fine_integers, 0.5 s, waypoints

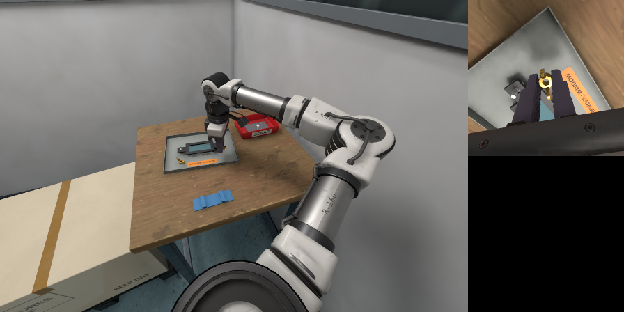R 729 89 50, 1 0 -100, -99 11 -1, 15. Base. Head 4 45. Camera 251 6 487, 70 5 -71, 7 -100 0
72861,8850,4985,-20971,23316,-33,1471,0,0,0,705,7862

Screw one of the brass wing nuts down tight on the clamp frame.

77093,10149,5442,-28273,13590,-60,32,-30,1,1,724,7828
